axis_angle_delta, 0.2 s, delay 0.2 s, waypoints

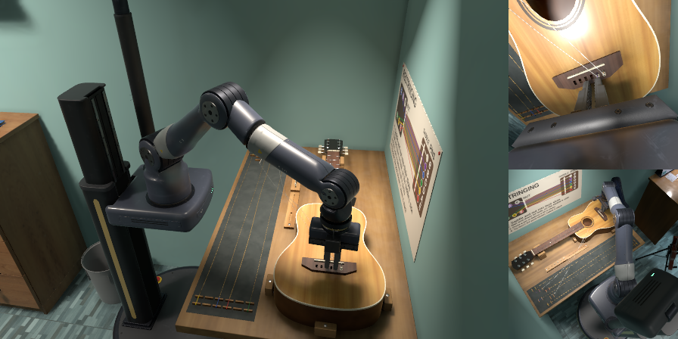R 599 -291 112, 0 1 -100, 100 -8 0, 9. Base. Camera 569 -975 816, -18 82 -54, 98 19 -4

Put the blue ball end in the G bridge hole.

position: -4.7 0.1 3.0; rotation: -0.97 0.03 0.25 11.4; gripper: 1.3
base: 0.0 0.0 0.0
